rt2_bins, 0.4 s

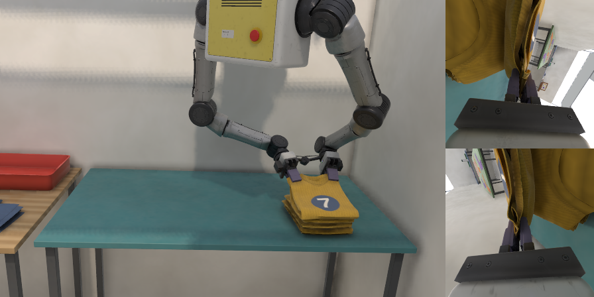R 292 -186 134, -65 -57 -50, 30 40 -86, 7. L 171 -97 135, -37 -79 -49, -30 -40 86, 8. Base. Camera -1071 -816 668, 72 63 -29, 67 -74 5

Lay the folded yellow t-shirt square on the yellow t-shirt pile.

0 128 128 128 128 128 128 240 128 128 128 128 128 128 241 128 128 128
